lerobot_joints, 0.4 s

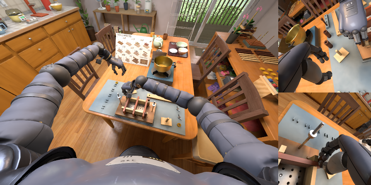R joints 56 8 -76 79 53 -52 1, 526 128 120, 4 2 -100, 42 90 4, 8, tips 15 33 124, 24 57 125, 5 55 125, -10 43 56, -22 42 51. L joints 78 27 -85 41 120 -73 -80, 663 204 201, 0 0 -100, -9 100 1, 30, tips 15 -24 124, 24 -69 126, 7 -69 125, -10 -40 66, -22 -39 59. Torso joints 749. Base. Camera 122 6 701, 59 5 -80, 8 -100 0
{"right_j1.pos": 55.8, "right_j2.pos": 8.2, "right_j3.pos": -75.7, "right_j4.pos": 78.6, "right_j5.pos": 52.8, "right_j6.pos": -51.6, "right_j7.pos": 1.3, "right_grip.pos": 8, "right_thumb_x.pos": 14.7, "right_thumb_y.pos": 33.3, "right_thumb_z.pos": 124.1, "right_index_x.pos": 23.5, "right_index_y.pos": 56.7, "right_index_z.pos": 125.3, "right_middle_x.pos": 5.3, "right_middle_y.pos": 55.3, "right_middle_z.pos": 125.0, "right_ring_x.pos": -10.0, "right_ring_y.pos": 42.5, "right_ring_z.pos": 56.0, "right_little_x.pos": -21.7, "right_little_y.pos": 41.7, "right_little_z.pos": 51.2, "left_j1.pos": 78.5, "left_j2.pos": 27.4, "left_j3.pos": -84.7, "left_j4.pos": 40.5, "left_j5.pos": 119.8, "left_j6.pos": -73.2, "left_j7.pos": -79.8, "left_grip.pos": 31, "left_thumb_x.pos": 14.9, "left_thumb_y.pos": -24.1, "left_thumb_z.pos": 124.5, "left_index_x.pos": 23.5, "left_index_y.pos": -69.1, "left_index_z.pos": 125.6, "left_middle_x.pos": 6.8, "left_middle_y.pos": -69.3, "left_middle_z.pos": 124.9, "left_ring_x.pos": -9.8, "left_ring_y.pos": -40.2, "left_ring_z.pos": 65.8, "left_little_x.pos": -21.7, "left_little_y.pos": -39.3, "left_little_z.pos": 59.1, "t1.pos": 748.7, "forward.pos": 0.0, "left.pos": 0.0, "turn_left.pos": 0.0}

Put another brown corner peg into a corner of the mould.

{"right_j1.pos": 55.5, "right_j2.pos": 8.3, "right_j3.pos": -75.9, "right_j4.pos": 78.1, "right_j5.pos": 52.8, "right_j6.pos": -51.4, "right_j7.pos": 0.9, "right_grip.pos": 0, "right_thumb_x.pos": 16.7, "right_thumb_y.pos": 53.3, "right_thumb_z.pos": 117.1, "right_index_x.pos": 21.5, "right_index_y.pos": 43.6, "right_index_z.pos": 120.3, "right_middle_x.pos": 5.3, "right_middle_y.pos": 47.3, "right_middle_z.pos": 120.9, "right_ring_x.pos": -10.4, "right_ring_y.pos": 42.1, "right_ring_z.pos": 56.4, "right_little_x.pos": -21.1, "right_little_y.pos": 40.9, "right_little_z.pos": 52.0, "left_j1.pos": 78.5, "left_j2.pos": 27.1, "left_j3.pos": -84.6, "left_j4.pos": 40.0, "left_j5.pos": 119.9, "left_j6.pos": -73.4, "left_j7.pos": -80.1, "left_grip.pos": 31, "left_thumb_x.pos": 14.7, "left_thumb_y.pos": -24.2, "left_thumb_z.pos": 124.5, "left_index_x.pos": 24.0, "left_index_y.pos": -69.5, "left_index_z.pos": 125.5, "left_middle_x.pos": 6.8, "left_middle_y.pos": -69.4, "left_middle_z.pos": 124.9, "left_ring_x.pos": -9.8, "left_ring_y.pos": -40.4, "left_ring_z.pos": 65.7, "left_little_x.pos": -21.5, "left_little_y.pos": -39.3, "left_little_z.pos": 59.2, "t1.pos": 748.4, "forward.pos": 0.0, "left.pos": 0.0, "turn_left.pos": 0.0}
